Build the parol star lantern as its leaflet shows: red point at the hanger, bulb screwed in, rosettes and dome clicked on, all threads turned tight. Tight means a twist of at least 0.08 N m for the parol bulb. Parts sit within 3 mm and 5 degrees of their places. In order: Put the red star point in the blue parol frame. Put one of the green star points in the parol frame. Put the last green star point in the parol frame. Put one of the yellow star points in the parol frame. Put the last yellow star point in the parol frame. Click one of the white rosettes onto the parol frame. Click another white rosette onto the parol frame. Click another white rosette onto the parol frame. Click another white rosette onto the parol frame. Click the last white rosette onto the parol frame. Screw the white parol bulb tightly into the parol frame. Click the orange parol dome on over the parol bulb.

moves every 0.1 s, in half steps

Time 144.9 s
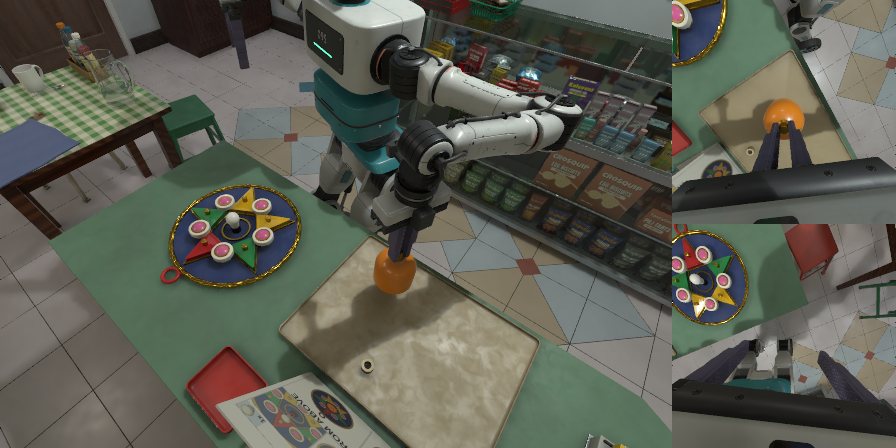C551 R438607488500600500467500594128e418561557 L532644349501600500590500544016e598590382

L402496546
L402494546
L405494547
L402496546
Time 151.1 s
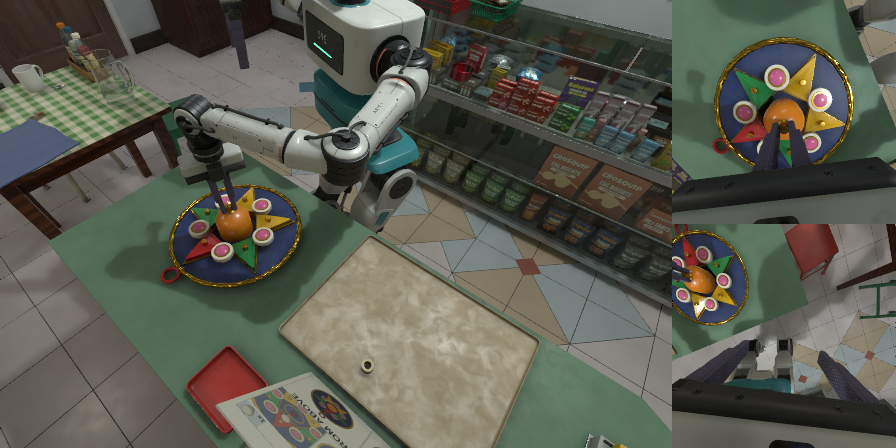C551 R438607488500600500467500594128e418561557 L435661395500600500590500544016e506600372

L500522500
L500528500
L500516500
L500498500
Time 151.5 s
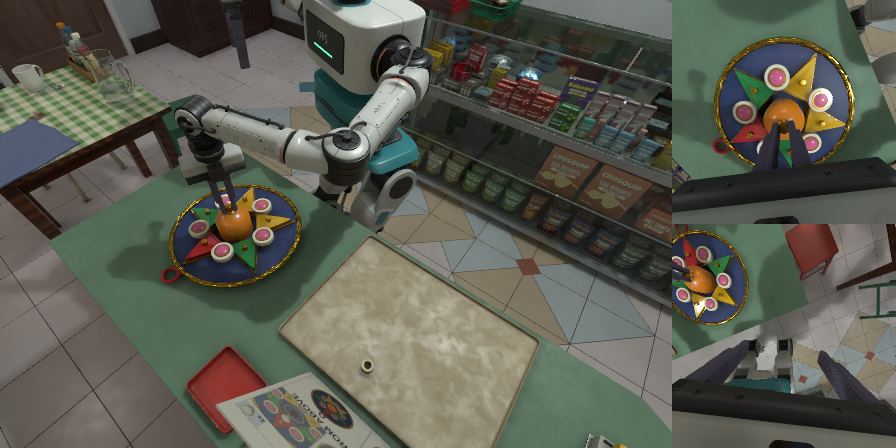C551 R438607488500600500467500594128e418561557 L435661395500600500590500544016e506601372

L500496500
hold
L500494500
hold
L500494500500500500534
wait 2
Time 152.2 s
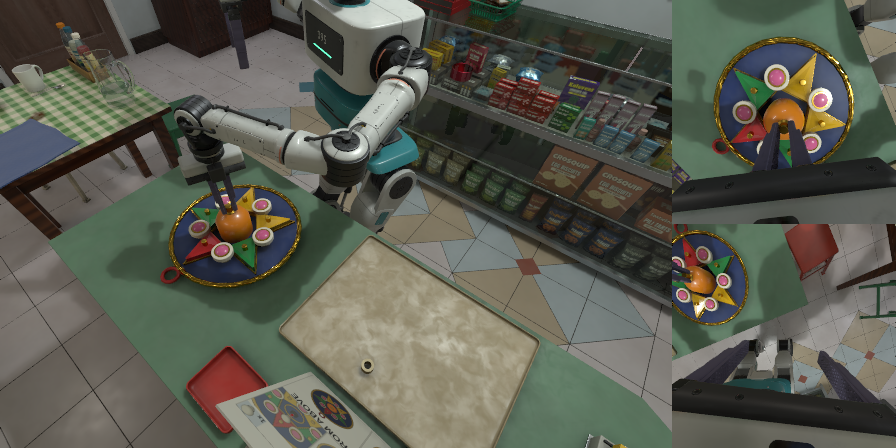C551 R438607488500600500467500594128e418561557 L435661395500600500590500544016e506601372

hold
hold
L501500502
hold
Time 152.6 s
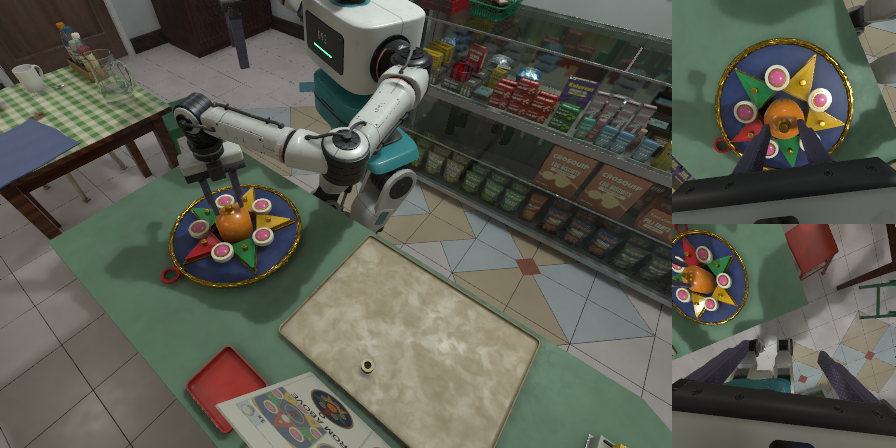C551 R438607488500600500467500594128e418561557 L435660395500600500590500544050e506600372

hold
L502496499500500500540
L500474500500500500540
L503448501500500500529
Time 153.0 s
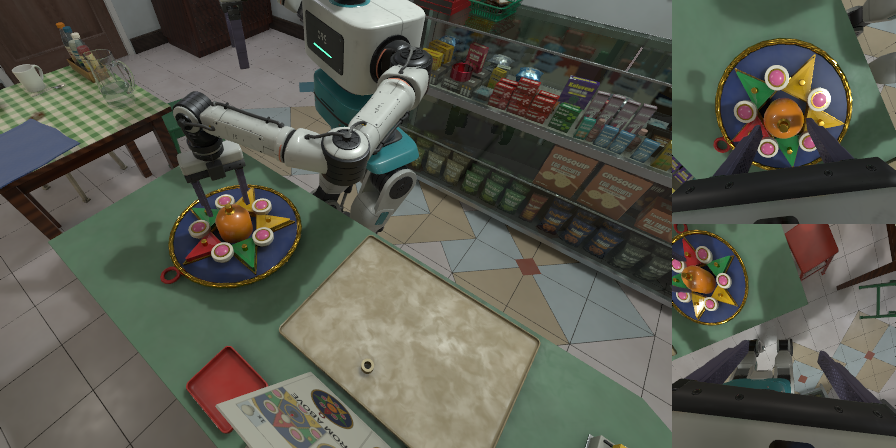C551 R438607488500600500467500594128e418561557 L435658395500600500590500544090e506599372

L513426507
L529416512
L554434520e530468484
L580460529e555462475
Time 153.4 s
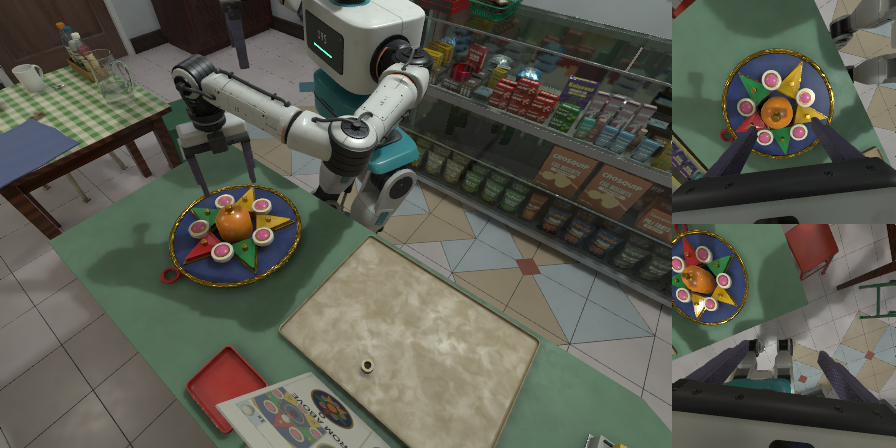C551 R438607488500600500467500594128e418561557 L442642398500600500590501544100e510593370

L590476535e559472475
L587486535e555488479
L570492528e538498486
L549496519e527504490
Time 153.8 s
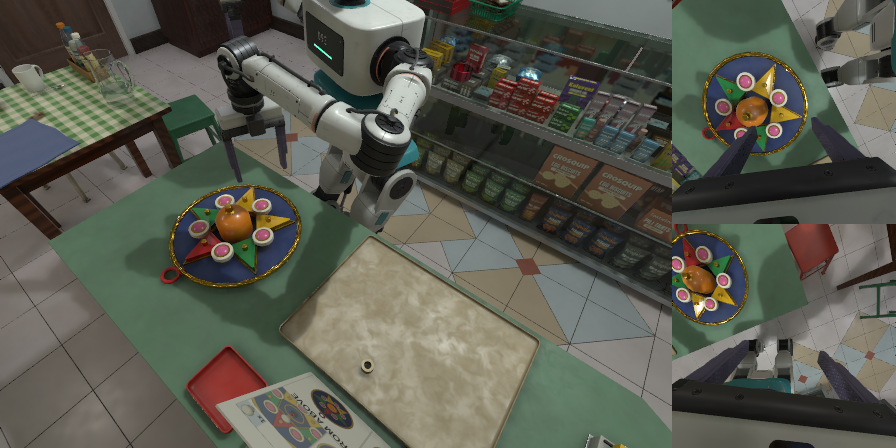C551 R438607488500600500467500594128e418561557 L460638405499600499590501544100e521589365

L525498509e513500495
Le502500499
hold
hold
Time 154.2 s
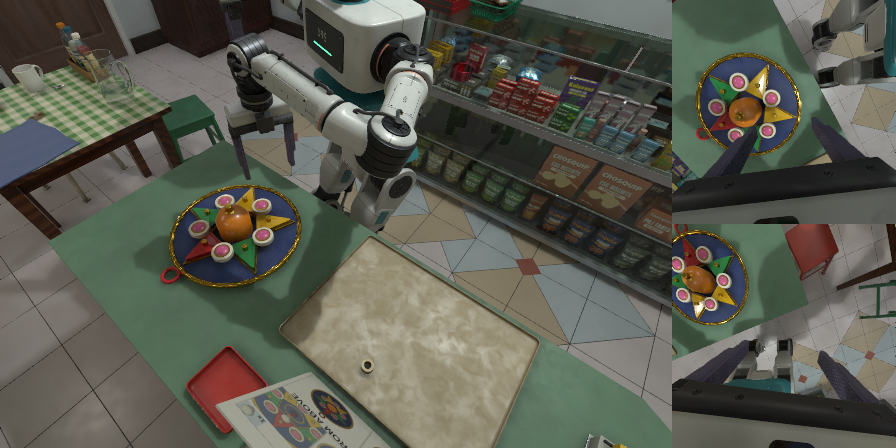C551 R438607488500600500467500594128e418560557 L463638406500600500590500544100e523589364

hold
hold
hold
hold
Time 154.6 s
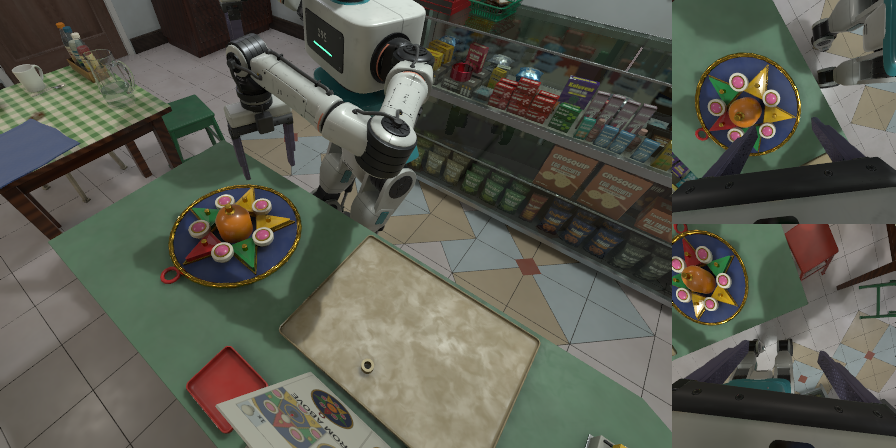C551 R438607488500600500467500594128e418561557 L463638406500600500590500544100e523589365

hold
hold
hold
hold
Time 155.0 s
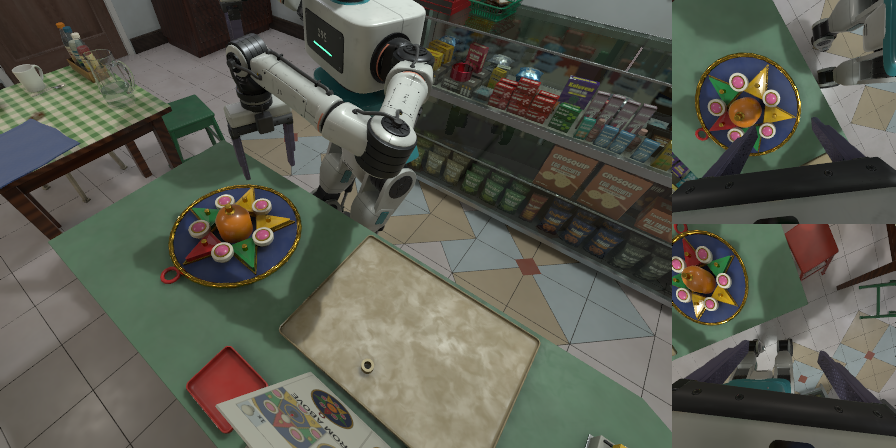C551 R438607488500600500467500594128e418560557 L463638406500600500590500544100e523589365

done
